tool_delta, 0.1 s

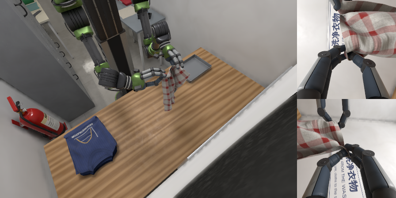R 23 471 411, 97 -16 17, -18 -98 11, 0, tips 0 -4 145, 12 4 147, -12 2 148. L 107 495 478, 37 -3 -93, 1 100 -3, 0, tips 0 4 145, 12 -5 147, -12 -2 146. Base. Camera 1049, -7 85 52, 100 8 0

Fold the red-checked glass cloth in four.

R498505502505495510500t500528481i500476486m500476485 L499506500497501500500t500470480i500526485m500521487 B500500500
